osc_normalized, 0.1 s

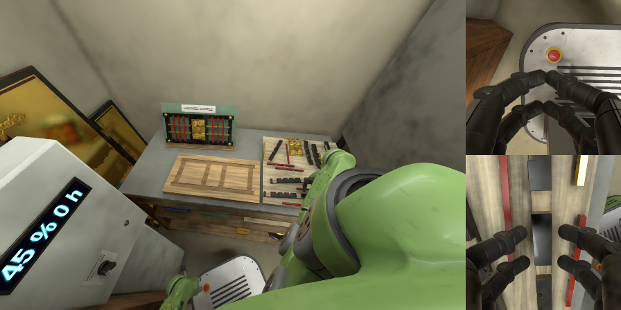R 260 -483 819, 0 1 -100, -90 44 1, 30, tips 18 -23 146, 18 23 147, -18 23 146, -18 -23 147. L 158 157 492, 0 0 -100, 0 -100 0, 0, tips 18 9 146, 18 -4 146, -18 -6 146, -18 7 146. Base. Head -22 50. Camera 101 -30 1494, 59 -24 -77, -38 -92 0

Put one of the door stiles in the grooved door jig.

[0.000, -0.002, -0.021, 0.000, 0.000, 0.000, 0.51, 0.000, 0.000, 0.000, 0.000, 0.000, 0.000, 0.000, 0.000, 0.000, 0.000, 0.000, 0.000, 0.000, 0.000, 0.000, 0.000, 0.000, 0.000, 1.00, 0.000, 0.000, 0.000, 0.000, 0.000, 0.000, 0.000, 0.000, 0.000, 0.000, 0.000, 0.000, 0.000, 0.000, 0.000, 0.000, 0.000]
